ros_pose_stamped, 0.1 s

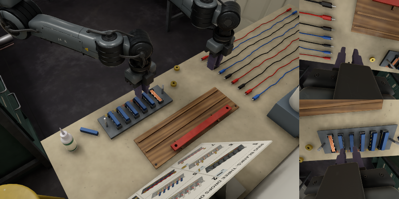R 294 34 97, 1 1 -100, 25 -97 0, 22. L 309 340 105, 0 0 -100, 15 -99 0, 22. Base. Camera 747 -177 710, -53 28 -80, 47 88 0
right_pose: {position: {x: 0.2937, y: 0.0338, z: 0.0966}, orientation: {x: -0.992, y: -0.128, z: -0.004, w: 0.002}}
right_gripper: {position: 0.0219}
left_pose: {position: {x: 0.3092, y: 0.3404, z: 0.1049}, orientation: {x: -0.997, y: -0.074, z: -0.001, w: 0.000}}
left_gripper: {position: 0.0219}
base: {forward: 0.0000, left: 0.0000, turn_left: 0.000}

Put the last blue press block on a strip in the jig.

right_pose: {position: {x: 0.2959, y: -0.0147, z: 0.1029}, orientation: {x: -0.983, y: -0.184, z: -0.005, w: -0.002}}
left_pose: {position: {x: 0.3093, y: 0.3399, z: 0.1048}, orientation: {x: -0.997, y: -0.074, z: -0.001, w: 0.000}}
base: {forward: -0.0002, left: 0.0002, turn_left: 0.000}
